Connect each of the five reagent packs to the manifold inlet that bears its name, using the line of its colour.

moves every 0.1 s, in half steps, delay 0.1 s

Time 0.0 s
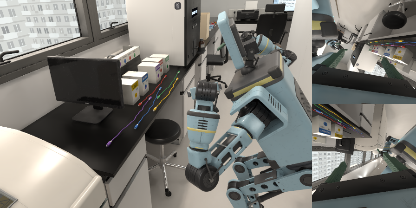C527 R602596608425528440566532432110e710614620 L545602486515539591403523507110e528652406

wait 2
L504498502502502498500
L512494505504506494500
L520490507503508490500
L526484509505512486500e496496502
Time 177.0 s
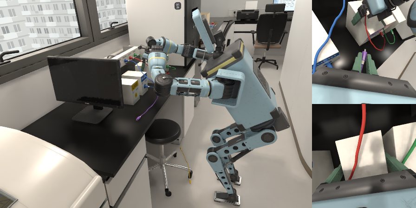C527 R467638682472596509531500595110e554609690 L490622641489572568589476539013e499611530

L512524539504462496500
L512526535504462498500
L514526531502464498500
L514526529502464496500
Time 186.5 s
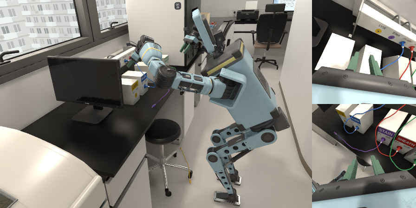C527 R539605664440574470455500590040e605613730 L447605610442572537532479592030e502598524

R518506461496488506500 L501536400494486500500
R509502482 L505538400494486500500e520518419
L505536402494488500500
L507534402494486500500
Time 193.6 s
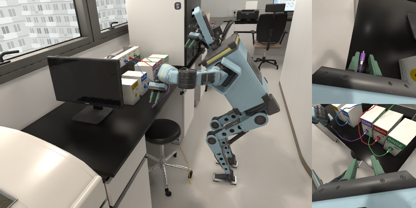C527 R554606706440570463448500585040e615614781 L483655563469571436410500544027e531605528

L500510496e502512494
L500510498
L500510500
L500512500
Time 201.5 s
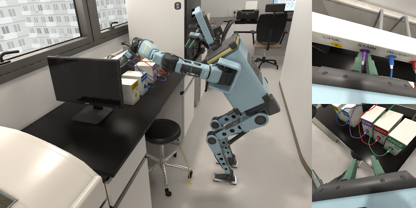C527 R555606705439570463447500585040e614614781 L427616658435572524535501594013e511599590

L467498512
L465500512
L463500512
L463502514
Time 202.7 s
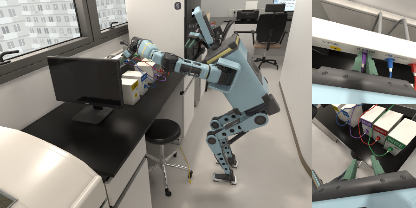C527 R554606706440570463448500585040e614614781 L425615658435571525536501593013e511599592

L492508504505500514500
L492508504507500518500
L492508504507500518500
L494508504507502516500
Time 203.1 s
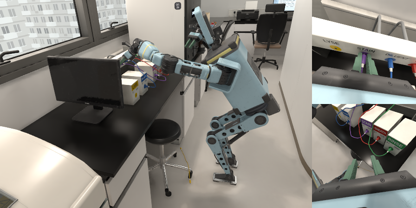C527 R554606705439570463447500585040e615614781 L425615658428565526535501594013e511601586

L494508504507502514500
L494508504505500512500
L494508504502500508500
hold
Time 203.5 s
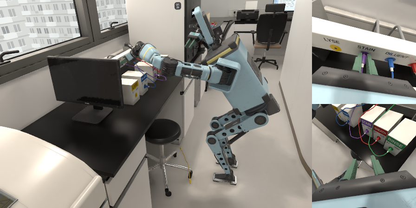C527 R554606705440570463448500585040e615614781 L425615658422556529535501594013e510603581

hold
hold
L492506504
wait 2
L490506506
L486506507502502502500
L480504509
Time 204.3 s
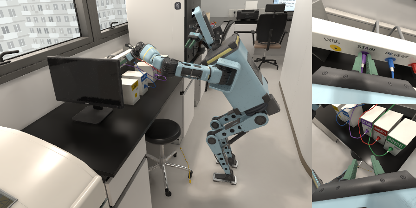C527 R554606705439570463447500585040e615614781 L425615658422555529535501594013e510603581

L476502509502500504500
L473502511502500506500
L469500514
L465500514505502510500e499496516
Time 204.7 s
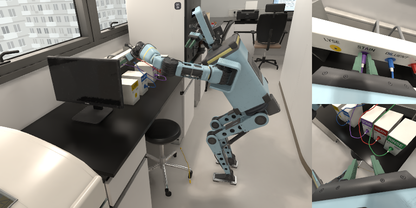C527 R555606705439570463447500585040e615614781 L425615658422556529535501594013e510604582

L463500514e499500516
L459498516
L490508505500500500500
hold
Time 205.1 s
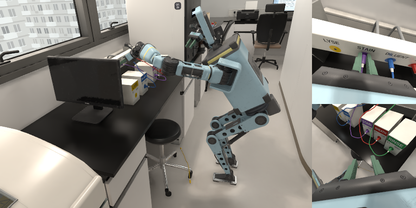C527 R555606705439570463447499585040e614614781 L424615659422555529536501593013e510603582

L490510508500500498500
L488510509
hold
hold
L490510506500500500510
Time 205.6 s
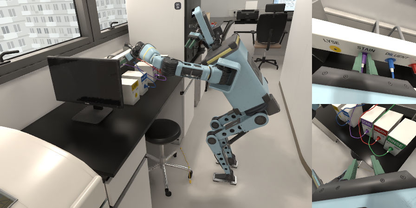C527 R554606705439570463448500585040e614614781 L424615659422555529536501593013e510603581

L492510506500500498508
L496514504497500488500
L502518504493500480500
L504522502491500476500
L506516498493500478500
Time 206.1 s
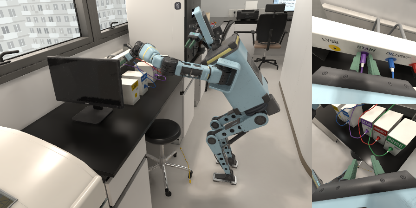C527 R554606706440570463448500585040e614614781 L425617659426561528536501593021e510602584

L506506496495500486500
hold
hold
hold
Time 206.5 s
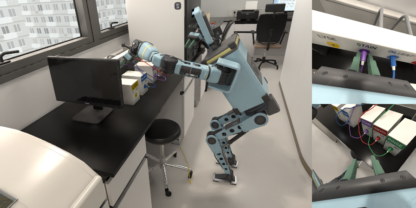C527 R554606706440570463448500585040e614614781 L426619659433570526536501593021e510601588

hold
hold
L500500498
L500500496
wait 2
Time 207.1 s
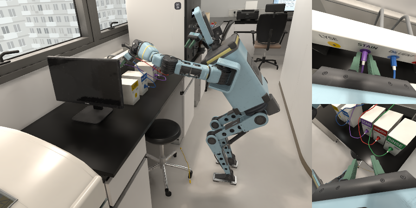C527 R554606706440570463448500585040e614614781 L426619658433570525536501593021e510601587

hold
L500500500500500500497
L500500498500500500479
hold
hold
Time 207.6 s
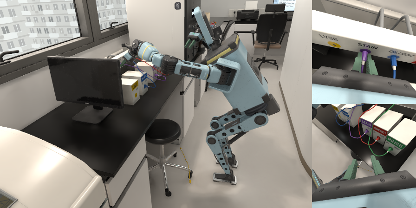C527 R554606706440570463448500585040e614614781 L426619658433570526536501593013e510601587

hold
hold
hold
L498500500
L496500500
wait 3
L490498501502500502500
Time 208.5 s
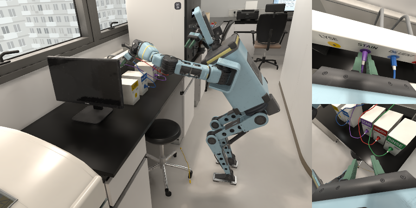C527 R554606706440570463448500585040e614614781 L426619658433570526536501593013e510602587

L486498503
L482496505502500504500
L476496505502500506500
L472494507
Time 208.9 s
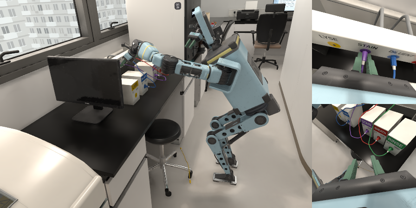C527 R555606705439570463447500585040e614614781 L426618658434570526537500593013e510602588

L468492508502498508500
L466492510505498510500
L462492510
L494506502500500500500
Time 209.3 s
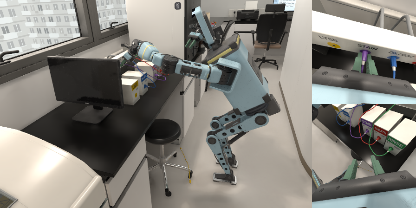C527 R555606705439570463447500585040e614614781 L425618658434571525536500593013e511602590

hold
hold
hold
hold
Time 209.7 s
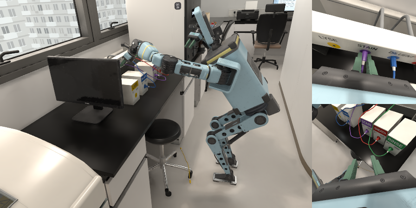C527 R554606705439570463448500585040e614614781 L425618658434571525536501593013e510602589

hold
L496506502
L498506502500500500517
L500506502
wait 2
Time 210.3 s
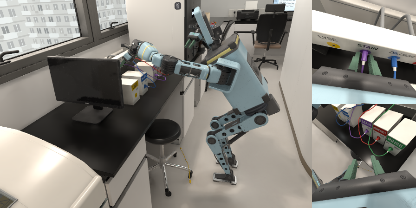C527 R554606706440570463448500585040e614614781 L425619658434571525536501593030e510602589

hold
hold
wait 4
L500500502
hold
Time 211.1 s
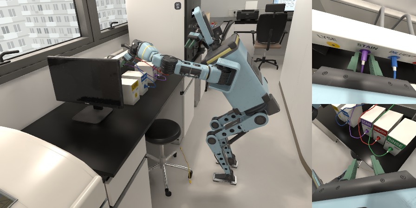C527 R554606706440570463448500585040e614614781 L425619658434571525536501593030e510602589

hold
hold
L506490498
L516480493
L525464489500502500500
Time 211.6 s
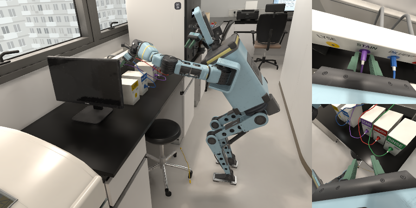C527 R554606706440570463448500585040e614614781 L426619658434571525536501593030e510602588

L533452480500504498500
L541442470500512496500
L546436458498520496500e511470443
L549438445498524496500
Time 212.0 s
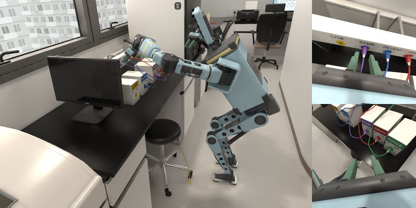C527 R554606706440570463447500585040e614614781 L433609654436572528540500591030e511598581

L553446439498522496500
L559466435500514496500
L563486431500508494504
L564502427e526506413
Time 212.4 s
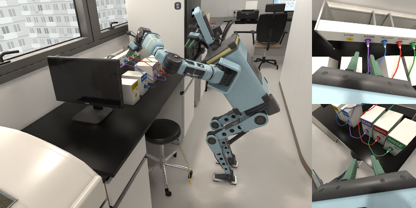C527 R554606706440570463447500585040e614614781 L445597641442573536554501584030e515594565

L566512425498498496500
L568518424498496496500
L566520427500496498504
L566520427500496496500
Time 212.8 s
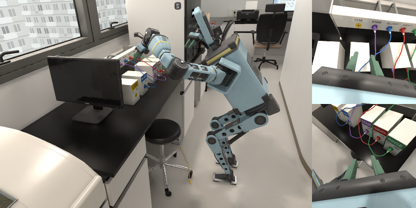C527 R554606706440570463447500585040e614614781 L459599624444575535554501584034e521597546

L568520426498494496500
L569518430498496496500
L573518434e551522435
L577520438500500496500e555520439
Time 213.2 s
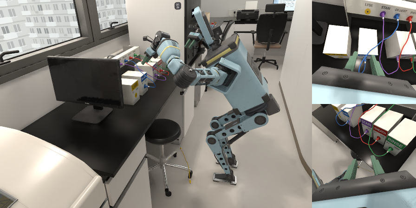C527 R554606706440570463447500585040e614614781 L474603608444576533551501586038e530603530

L581520444498500494500
L578520454498500494500
L568518462498502494500
L551512473
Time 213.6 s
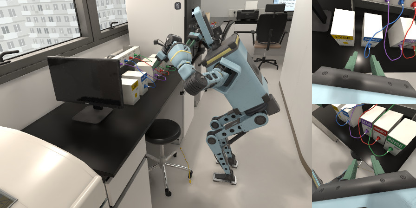C527 R554606706440570463447500585040e614614781 L491607596446578532551500586038e541608518

L531508484
L514504493
hold
hold
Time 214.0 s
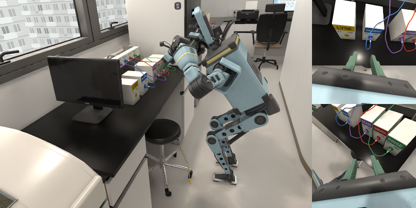C527 R554606706440570463448500585040e614614781 L499609592447579532552500586038e546611514

B499500500
B491499500
B477498500
B462497500
B451496500
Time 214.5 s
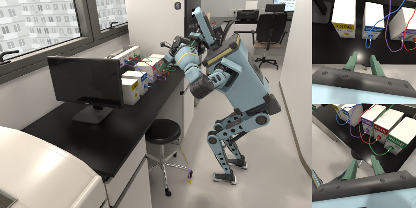C527 R557607705440571463447500585040e619614780 L502610591448579531552500586038e550610513

B445496500
B445496499
B450496499
B461497500
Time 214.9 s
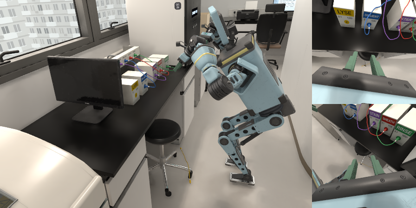C527 R577606699440570463447500585040e641614773 L522609585447579532552500586038e572610506

B476498500
B491499500
hold
hold
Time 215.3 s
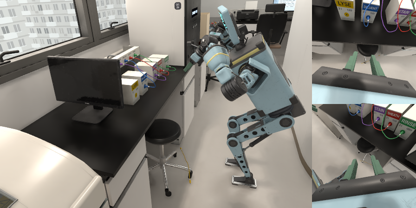C527 R593606694439570463448500585040e653614770 L537609580447579532552500586038e584610503

hold
hold
hold
hold
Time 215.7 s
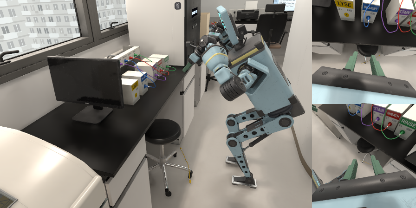C527 R591606695440570463448500585040e652614770 L536609581447579532552500586038e583610503

hold
R500506500e494510500 L500506500e496508502
R500516500e488522499 L500516500e490522505
R498526500e484534499 L498526500e488534505
R498532500e484540499 L498534500e490538505
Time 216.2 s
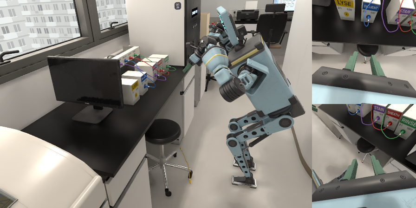C527 R591608695440571463448500585040e651616770 L536611581447579532552500586038e582613503

R498542500e488546501 L498542500e494542502
R498542500500500498500e490542503 L500542500500500498500e496540502
R500540502e488542503 L500540500e492542502
R500542500e486546503 L498540500e490548505
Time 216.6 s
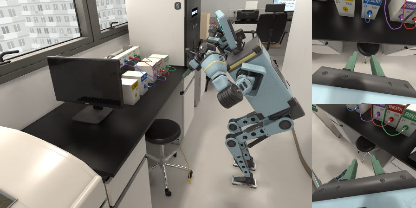C527 R591617695440571463448500585040e648625770 L535620581448579532552500586038e581622504

R500544500e486548503 L498544502e490550505
R500542500e484546503 L500542502e490548505
R500542500e482546503 L500542500e488550505
R498546500e482550503 L500546500e488554505
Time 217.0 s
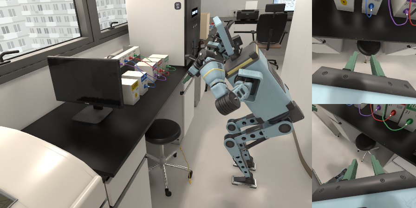C527 R591626695440571463448500585040e645636771 L535629581448579532552500586038e579632504

R498542500e482546503 L500544500e486552505
R500542500e484544503 L500542500e488550505
R500544500e484546503 L500542500e488548505
R500538500e484542503 L498538500e486546505
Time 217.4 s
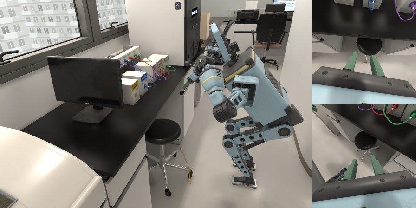C527 R591636695440571463448500585040e641646771 L535639581448579532552500586038e576644505

R500530500e486532503 L500532502e488538505
R500534500e486534503 L500532502e488538505
R500540500e486540503 L500538500e490544503
R500534500e488534503 L500534500e490540503
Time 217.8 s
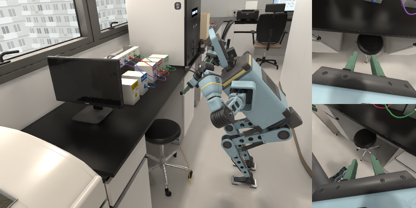C527 R591644695440571463448500585040e638655772 L535647581448579531552500586038e574653506

R500528500e488528503 L500530498e490536505
R502532500e486532503 L500532500e490540505
R500536498e484536503 L500534500e488542505
R500534498e488532503 L502532500e488538505
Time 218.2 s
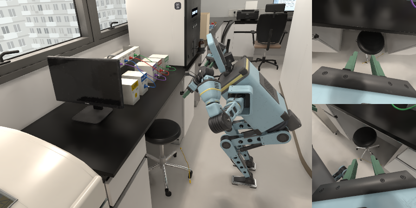C527 R591650695440571463448500585040e635662773 L535653581448579531552500586038e572662507

R502526500e490526503 L502526500e490534505
R502526500e490526503 L500526500e492530502
R500528500e490526503 L500528500e494530500
R500534500e492532504 L502534500e494538500
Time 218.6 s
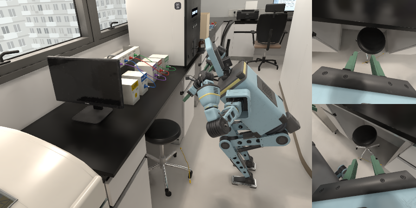C527 R591658695440571463448500585040e633668773 L535661581448579531552500586038e570670508

R502534500e492532504 L502532500e494538502
R502532500e494530504 L502532500e496536500
R502530500e494526502 L502530498500500502500e496536498
R502526498e492524502 L502526498e490534505
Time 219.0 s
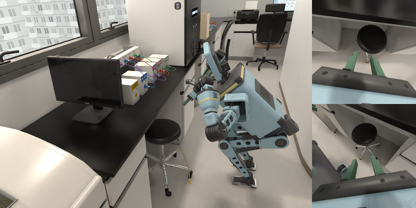C527 R591665695440571463448500585040e631675774 L536668581448579532552500586038e568677508

R502518498500500502500e496516500 L500516500e490524505
L500506500e496508502
Le502500500
L500502500
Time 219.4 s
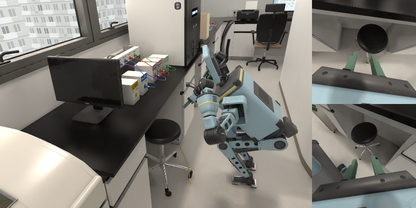C527 R591669695439570463448500585040e630678774 L536671581447579532552500586038e567682509

hold
hold
R493506512502504498500
R483514525502510496500
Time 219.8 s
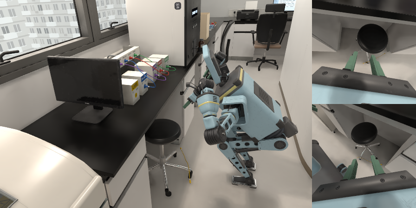C527 R591669695439570463448500585040e630678774 L536672581447579532552500586038e567682508

R470524544502518492500
R459534562503526488500
R454542572505530486500
R456552574505532486500
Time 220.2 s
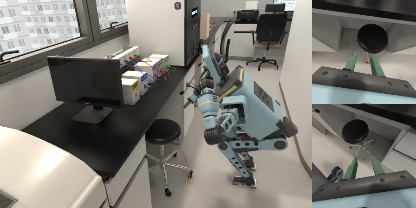C527 R584675706440576474462501592040e634682776 L536672581447579532552500586038e567682508

R460564574505534486500
R465572570503534486500
R471582564503532486500
R479590555501530486500
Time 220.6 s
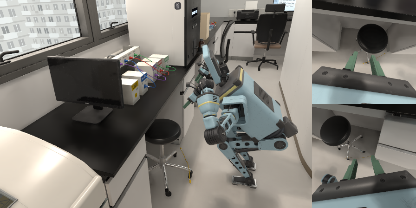C527 R576690721445583491486501599040e641688778 L536672581447579532552500586038e567682508

R486596549501530486500
R490598545501530486500
R494600540499528488500
R498600540499528490500e536522500
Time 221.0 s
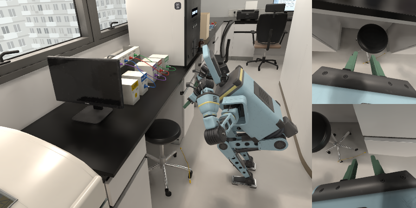C527 R574711732453588503508501600040e648695778 L536672581447579532552500586038e567682508

R504600538500530492500e534518498
R508602534500530492500e534522500
R514602529500530494500e528522497
R515602527500530498500
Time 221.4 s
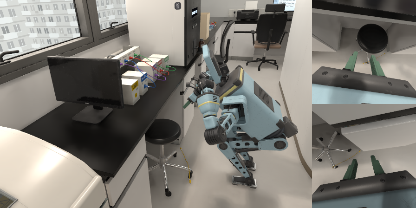C527 R575734740461591512530500595040e656700778 L536672581447579532552500586038e568682508

R519600525500532500500
R523602523500532500500
R525602523500532500500
R527602523500532500500
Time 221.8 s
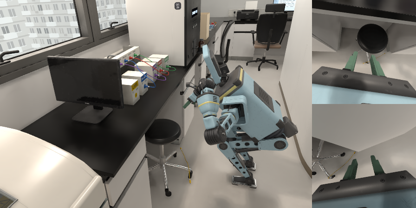C527 R580756745466591522552499585040e662706777 L536672581447579532552500586038e567682508

R529600521500532500500
R531600518500532502500e511528489
R535598516502532502500e509528490
R539598514504532502500
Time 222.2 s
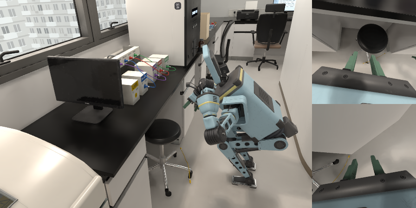C527 R587778749471591530571499570040e665712775 L536672581447579532552500586038e567682508

R543598512504532502500
R547596512504532504500
R549592510506532504500
R550592507506532504500e507542478
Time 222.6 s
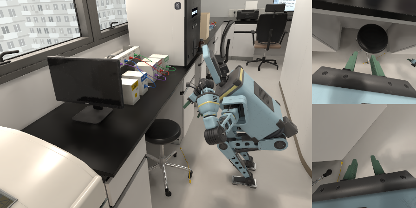C527 R597799752478589540586499550040e668721771 L536672581447579532552500586038e567682508

R554592507506532504500e505542476
R556590505508534504497e507546472
R560588503508534502500
R562586501508532502500
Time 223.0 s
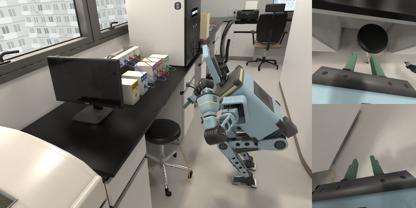C527 R609819753487586550596499527037e669731765 L536672581447579532552500586038e567682508

R566584499510532501500
R568582497510534501497
R566574495510532501500e504544458
R558566495510528501500e500538462
